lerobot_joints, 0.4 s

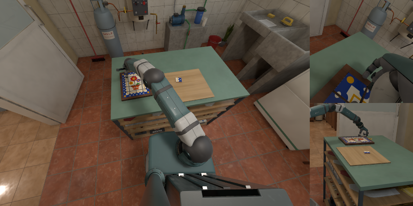R joints -31 67 51 22 20, 715 430 30, -5 21 -98, 96 26 0, 37, tips 16 14 110, 15 88 118, 6 44 72. Torso joints 607. Base. Camera 8 173 722, 50 -1 -87, -2 -100 0
{"j1.pos": -31.4, "j2.pos": 67.2, "j3.pos": 51.5, "j4.pos": 22.2, "j5.pos": 20.3, "grip.pos": 38, "thumb_x.pos": 15.9, "thumb_y.pos": 13.9, "thumb_z.pos": 109.8, "index_x.pos": 15.0, "index_y.pos": 87.8, "index_z.pos": 117.6, "middle_x.pos": 6.5, "middle_y.pos": 43.6, "middle_z.pos": 72.0, "t1.pos": 607.4, "forward.pos": 0.0, "left.pos": 0.0, "turn_left.pos": 0.0}

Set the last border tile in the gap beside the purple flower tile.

{"j1.pos": -24.9, "j2.pos": 59.7, "j3.pos": 64.0, "j4.pos": 17.7, "j5.pos": 15.6, "grip.pos": 32, "thumb_x.pos": 15.5, "thumb_y.pos": 18.5, "thumb_z.pos": 108.7, "index_x.pos": 15.8, "index_y.pos": 78.2, "index_z.pos": 114.7, "middle_x.pos": 6.5, "middle_y.pos": 43.6, "middle_z.pos": 72.7, "t1.pos": 607.6, "forward.pos": 0.0, "left.pos": 0.0, "turn_left.pos": 0.0}
